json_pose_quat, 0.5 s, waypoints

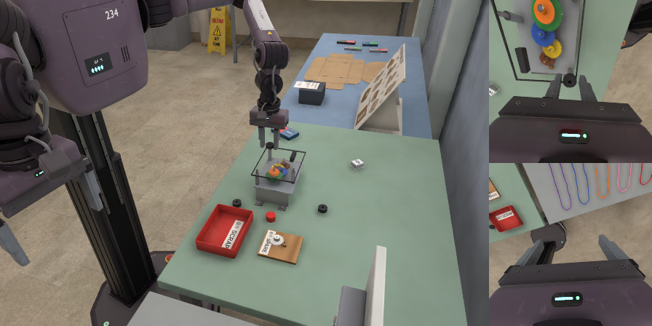R 417 -358 360, 0 0 -100, 0 -100 0, 110. L 382 319 112, 0 0 -100, -98 -19 0, 34. Base. Camera 845 -512 711, -46 68 -58, 85 53 -5
{"right": {"position": [0.417, -0.358, 0.360], "rotation": [0.000, -1.000, 0.000, 0.001], "gripper": 0.110}, "left": {"position": [0.382, 0.319, 0.112], "rotation": [0.001, -0.771, 0.637, 0.001], "gripper": 0.034}, "base": [0.000, 0.000, 0.000]}

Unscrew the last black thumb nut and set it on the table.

{"left": {"position": [0.382, 0.320, 0.112], "rotation": [0.001, -0.706, 0.709, 0.002], "gripper": 0.000}}
